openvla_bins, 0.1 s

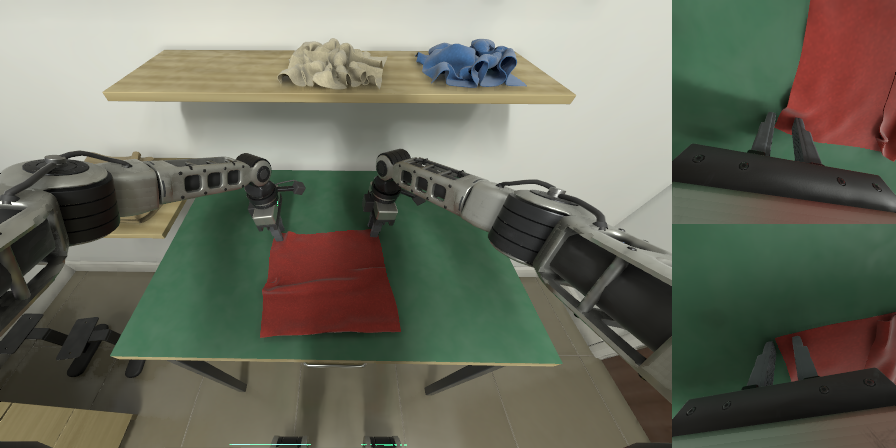R 104 12 692, -10 67 74, 8 74 -66, 25. L -155 23 682, 10 66 75, 5 75 -67, 24. Base. Head 0 50. Camera 1351, 0 -64 -76

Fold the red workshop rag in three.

128 129 127 128 128 128 42 128 129 127 128 128 128 39 128 128 128 128 128
